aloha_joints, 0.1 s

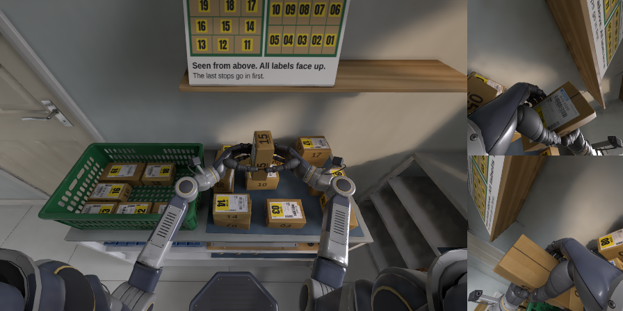R joints 9 7 13 92 86 -75 10, 484 -114 293, 0 100 0, 100 0 -1, 87, tips 15 -6 125, 20 97 126, 3 96 125, -12 96 122, -28 92 108. L joints 40 8 -59 95 83 -34 17, 484 -64 293, 1 -100 1, -100 -1 2, 80, tips 15 2 125, 21 -92 125, 4 -93 125, -13 -93 121, -27 -89 109. Torso joints 652. Base. Head 0 50. Camera 110 0 749, 64 0 -77, 0 -100 0
[0.706, 0.132, -1.033, 1.657, 1.452, -0.595, 0.299, 0.83, 0.015, 0.002, 0.125, 0.021, -0.092, 0.125, 0.004, -0.093, 0.125, -0.013, -0.093, 0.121, -0.027, -0.089, 0.109, 0.155, 0.121, 0.233, 1.614, 1.498, -1.316, 0.169, 0.91, 0.015, -0.006, 0.125, 0.020, 0.097, 0.126, 0.003, 0.096, 0.125, -0.012, 0.096, 0.122, -0.028, 0.092, 0.108, 0.652, 0.000, 0.000, 0.000, 0.000, 0.871]

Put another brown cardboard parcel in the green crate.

[0.707, 0.131, -1.033, 1.659, 1.452, -0.595, 0.301, 0.67, 0.016, -0.024, 0.126, 0.021, -0.079, 0.126, 0.004, -0.085, 0.124, -0.012, -0.088, 0.121, -0.027, -0.091, 0.109, 0.154, 0.119, 0.232, 1.615, 1.498, -1.316, 0.168, 1.00, 0.015, -0.011, 0.123, 0.021, 0.104, 0.125, 0.004, 0.105, 0.125, -0.012, 0.103, 0.122, -0.028, 0.104, 0.103, 0.652, 0.000, 0.000, 0.000, 0.000, 0.871]
